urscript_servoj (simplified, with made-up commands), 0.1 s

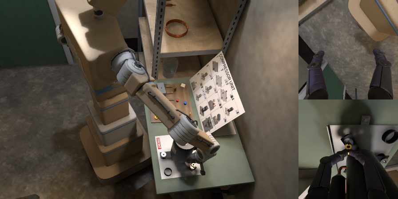R joints 57 76 -110 70 -36 18 -67, 224 -580 861, 2 17 -99, -92 39 5, 0, tips 0 -7 145, 0 7 146. L joints -31 12 -5 65 -4 -30 59, 40 355 642, 7 6 -100, -69 -72 -9, 126, tips 0 74 146, 0 -73 147. Torso joints 661. Base. Camera -252 -864 2181, 29 46 -84, 88 -48 4
right: servoj([1.0006, 1.3301, -1.9271, 1.2266, -0.6330, 0.3131, -1.1670])
right: rq_move(255)
right: set_thumb([0.000, -0.007, 0.145])
right: set_index([0.000, 0.007, 0.146])
left: servoj([-0.5394, 0.2049, -0.0828, 1.1394, -0.0688, -0.5208, 1.0285])
left: rq_move(0)
left: set_thumb([0.000, 0.074, 0.146])
left: set_index([0.000, -0.073, 0.147])
set_torso([0.661])
set_base([0.000, 0.000, 0.0000])

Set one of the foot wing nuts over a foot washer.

right: servoj([0.9886, 1.3207, -1.9282, 1.2168, -0.6201, 0.3144, -1.1627])
right: set_thumb([0.000, 0.011, 0.135])
right: set_index([0.000, -0.020, 0.129])
left: set_thumb([0.000, 0.075, 0.146])
left: set_index([0.000, -0.074, 0.147])
set_base([0.000, 0.000, 0.0004])
